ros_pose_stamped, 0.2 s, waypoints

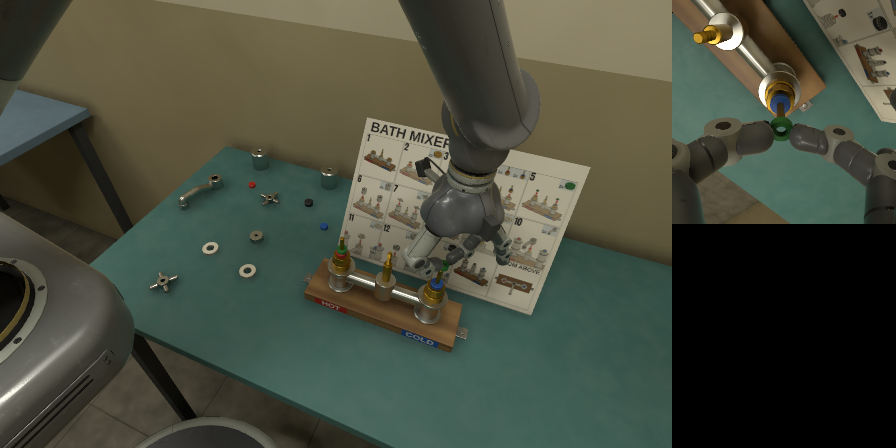R 516 -328 173, 3 -2 -100, 81 -58 3, 11, tips 0 -20 158, 30 94 176, 0 14 160, -30 99 175. Camera 72 -367 661, 62 34 -70, 49 -87 1
pose: {position: {x: 0.5161, y: -0.3279, z: 0.1734}, orientation: {x: 0.890, y: 0.455, z: 0.008, w: 0.015}}
gripper: {position: 0.0113}
thumb: {thumb_x: 0.0000, thumb_y: -0.0202, thumb_z: 0.1583}
index: {index_x: 0.0303, index_y: 0.0941, index_z: 0.1758}
middle: {middle_x: 0.0000, middle_y: 0.0144, middle_z: 0.1603}
ring: {ring_x: -0.0303, ring_y: 0.0988, ring_z: 0.1750}

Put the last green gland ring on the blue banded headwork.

pose: {position: {x: 0.5160, y: -0.3280, z: 0.1484}, orientation: {x: 0.890, y: 0.455, z: 0.007, w: 0.013}}
gripper: {position: 0.0000}
thumb: {thumb_x: 0.0000, thumb_y: -0.0151, thumb_z: 0.1558}
index: {index_x: 0.0303, index_y: 0.0942, index_z: 0.1758}
middle: {middle_x: 0.0000, middle_y: 0.0066, middle_z: 0.1567}
ring: {ring_x: -0.0303, ring_y: 0.0989, ring_z: 0.1750}
